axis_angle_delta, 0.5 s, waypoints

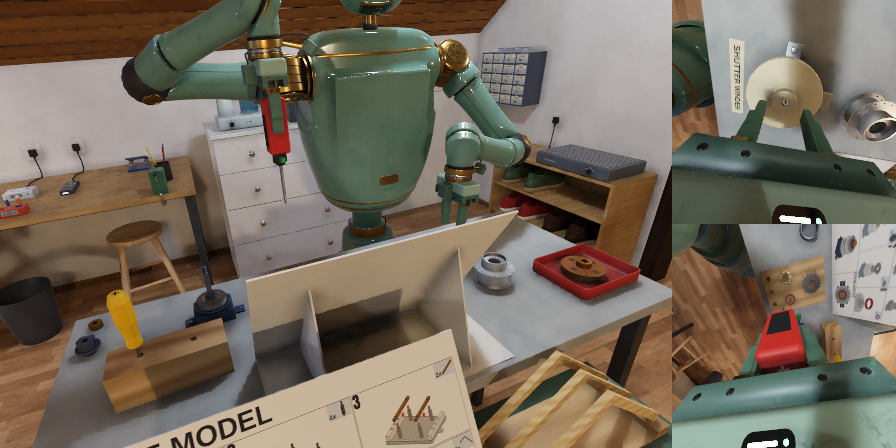R 283 -331 377, 1 0 -100, 100 0 1, 42. L 318 90 77, 1 -6 -100, 100 -1 1, 48. Base. Camera 1035 -496 516, -85 31 -43, 38 92 -6

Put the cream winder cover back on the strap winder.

right position: 0.0 0.0 0.1; gripper: 3.2
left position: 0.1 0.4 -0.1; rotation: -1.00 0.03 0.05 8.4; gripper: 3.7
base: 0.0 0.0 0.0
